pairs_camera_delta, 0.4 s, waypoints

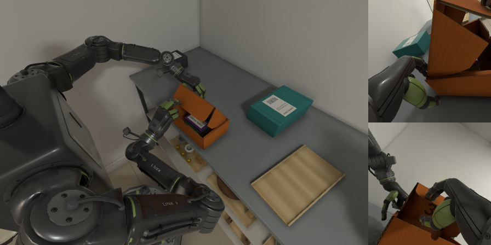R -35 -52 681, 64 -37 67, 18 -78 -60, 45, tips 15 17 125, 24 77 126, 6 78 125, -10 40 66, -22 39 60. L 50 -114 826, 24 81 53, -86 -8 51, 58, tips 15 -11 124, 24 -84 125, 6 -83 126, -10 -40 66, -22 -39 60. Base. Camera 1428, -7 -65 -75

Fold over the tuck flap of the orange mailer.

R: position x=-30 y=-16 z=-50 rotation rx=-12.9 ry=-10.8 rz=+1.3 grip=+33 thumb thumb_x=+0 thumb_y=-17 thumb_z=+0 index index_x=+0 index_y=+16 index_z=+0 middle middle_x=+0 middle_y=+15 middle_z=+0 ring ring_x=+0 ring_y=+0 ring_z=-1 little little_x=+0 little_y=+0 little_z=+0 | L: position x=-1 y=+0 z=+0 rotation rx=+0.3 ry=-0.2 rz=-0.5 grip=-1 thumb thumb_x=+0 thumb_y=+0 thumb_z=+0 index index_x=+0 index_y=+1 index_z=+1 middle middle_x=+0 middle_y=+1 middle_z=+0 ring ring_x=+0 ring_y=+0 ring_z=+0 little little_x=+0 little_y=+0 little_z=-1 | base forward=+0 left=+0 turn_left=+0.0
